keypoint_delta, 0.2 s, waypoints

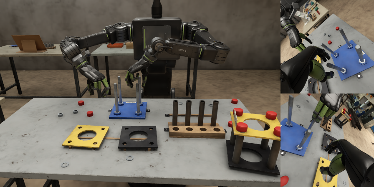R -208 392 937, -1 100 -3, 95 0 -30, 54, tips 15 12 124, 24 82 125, 7 81 125, -10 40 66, -21 39 60. L -25 380 1013, 0 100 -1, 100 -1 -5, 42, tips 15 -18 125, 24 -74 126, 6 -75 126, -10 -41 58, -22 -40 54. Base. Camera 1359, -1 39 92, 100 3 0

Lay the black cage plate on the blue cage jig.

R531525471504500486498499499t500500500i500500500m500500500r500500500l500500500 L501488496513499499488499500t500505500i500492500m500493500r500501504l501502503
